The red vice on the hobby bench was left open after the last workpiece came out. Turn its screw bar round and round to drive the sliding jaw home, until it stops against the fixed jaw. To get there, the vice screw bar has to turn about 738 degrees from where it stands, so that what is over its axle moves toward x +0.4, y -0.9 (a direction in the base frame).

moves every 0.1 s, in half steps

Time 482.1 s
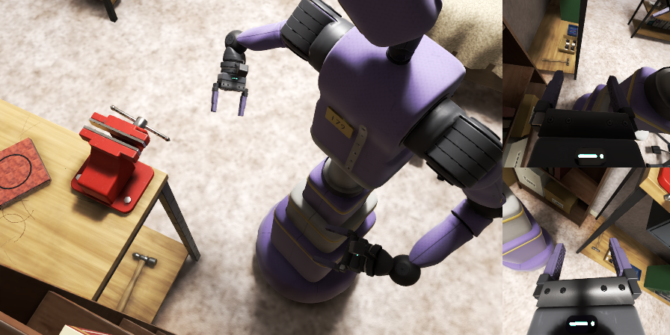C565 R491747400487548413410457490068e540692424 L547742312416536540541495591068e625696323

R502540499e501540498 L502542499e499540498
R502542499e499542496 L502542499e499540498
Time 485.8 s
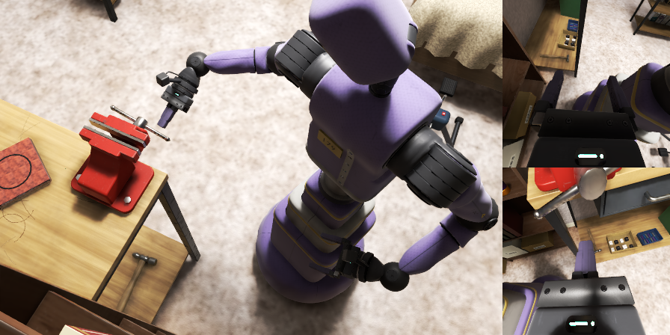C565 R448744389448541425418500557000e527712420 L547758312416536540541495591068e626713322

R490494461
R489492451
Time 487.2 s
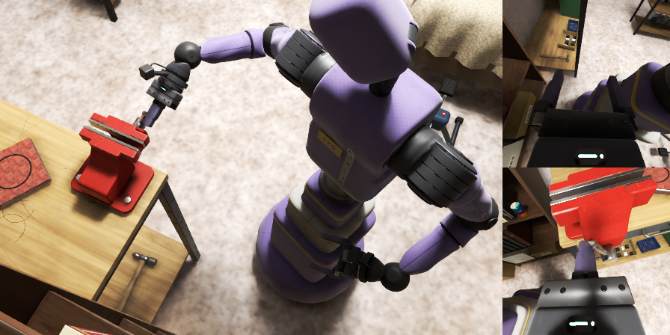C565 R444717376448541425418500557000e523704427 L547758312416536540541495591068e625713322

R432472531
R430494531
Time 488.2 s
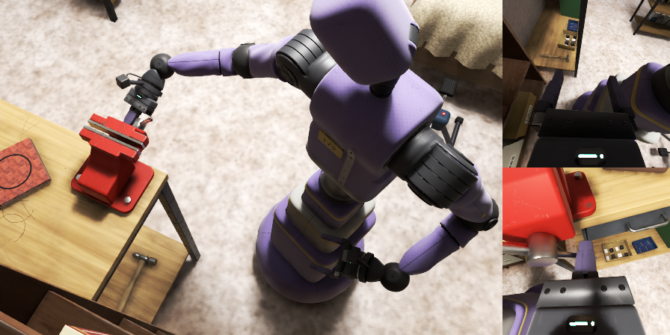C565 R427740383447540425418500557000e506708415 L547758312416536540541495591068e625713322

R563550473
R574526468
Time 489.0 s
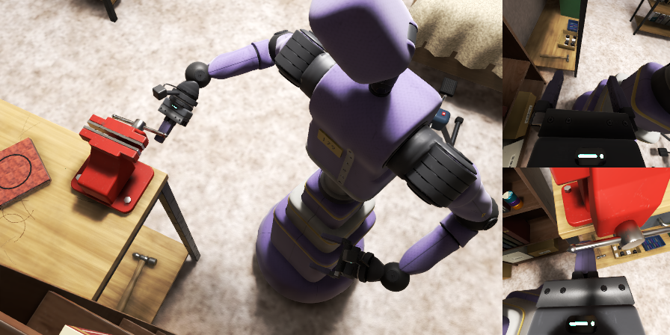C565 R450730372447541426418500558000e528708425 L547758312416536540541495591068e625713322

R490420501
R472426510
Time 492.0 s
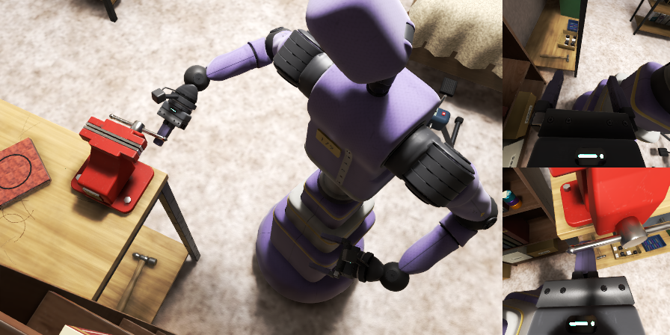C565 R449734371447541425418499557000e526707426 L547758312416536540541495591068e626712322

R514504527
R519498547500500500540
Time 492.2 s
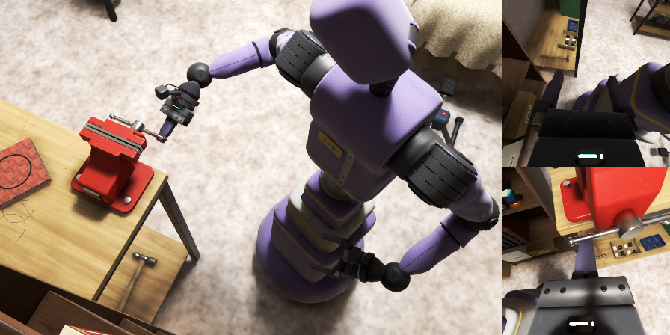C565 R451734375447541425418499557000e528707426 L547758312416536540541495591068e626713322

R525492564499500498540
R531486570499500498540
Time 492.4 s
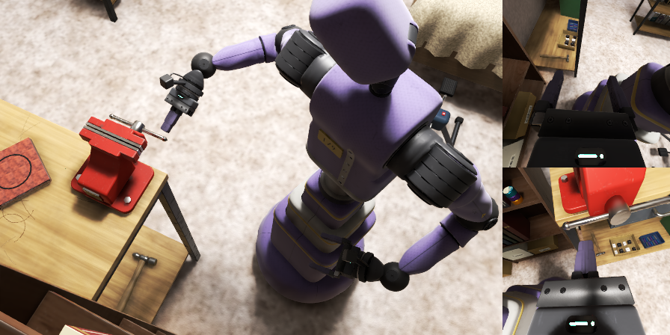C565 R454733382448541425418500557006e532706427 L547758312416536540541495591068e625713322

R532484566500500500540
R528486552500500500540
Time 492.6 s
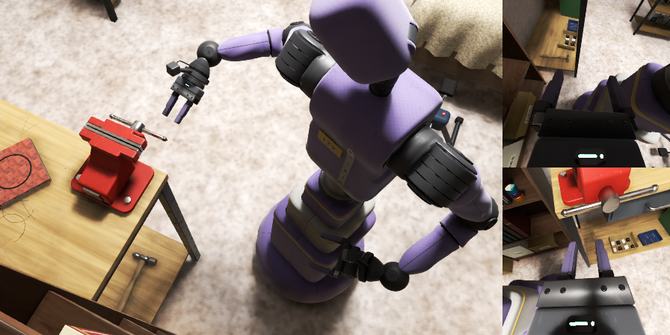C565 R457732389448541425418500557035e536704428 L547758312416536540541495591068e625713322

R516492531500500500540
hold
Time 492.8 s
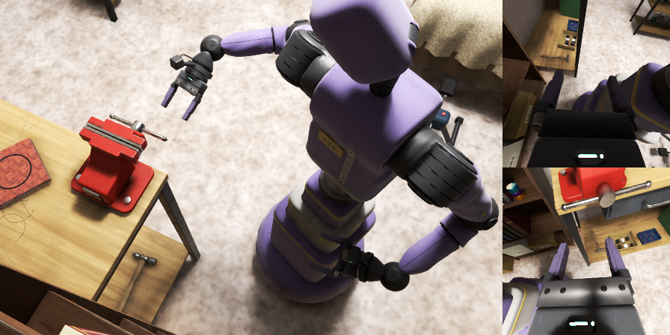C565 R458731392448541425418500557064e538704429 L547758312416536540541495591068e625713322

R502498499
hold
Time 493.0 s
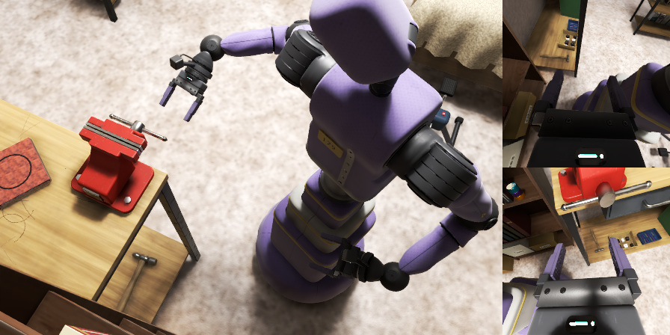C565 R458731392448541425418500557068e538704429 L547758312416536540541495591068e625713322

hold
hold
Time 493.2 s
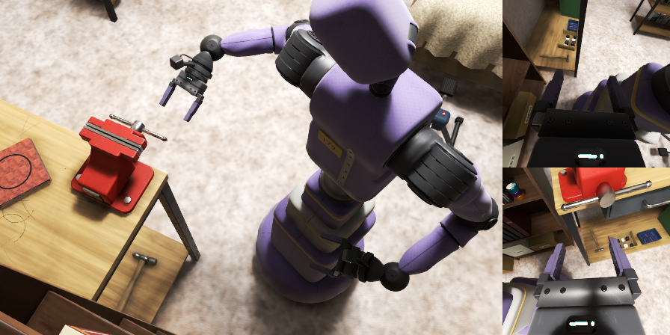C565 R458731392448541425418500557068e538704429 L547758312416536540541495591068e625713322

hold
hold
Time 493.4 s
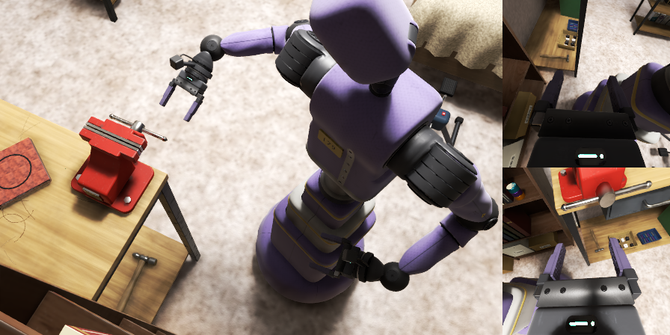C565 R458731392448541425418500557068e538704429 L547758312416536540541495591068e625713322

hold
hold
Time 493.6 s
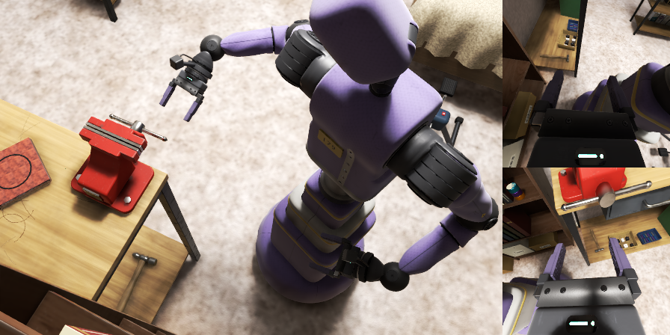C565 R458731392448541425418500557068e538704429 L547758312416536540541495591068e625713322

hold
hold
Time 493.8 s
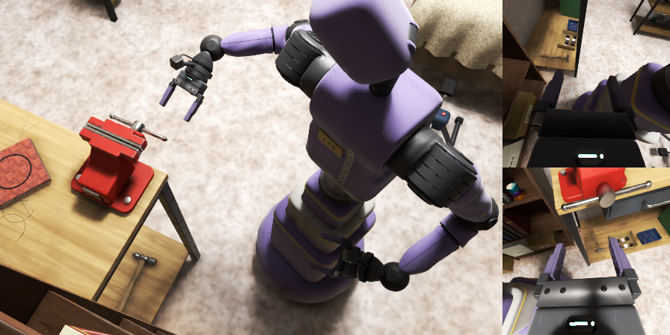C565 R458731392448541425418500557068e538704429 L547758312416536540541495591068e625713322

hold
hold
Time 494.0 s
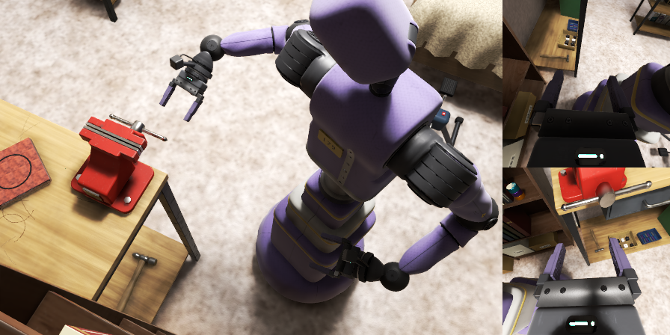C565 R458731392448541425418500557068e538704429 L547758312416536540541495591068e625713322

hold
hold
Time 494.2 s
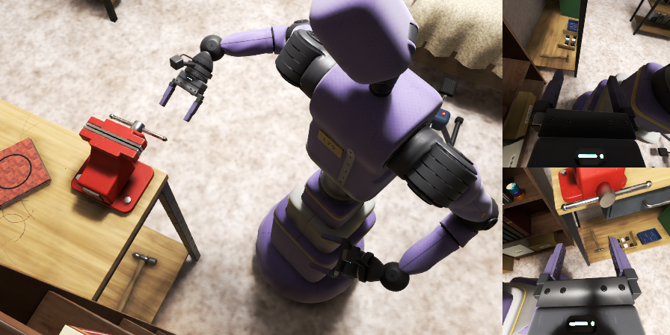C565 R458731392448541425418500557068e538704429 L547758312416536540541495591068e625713322

done
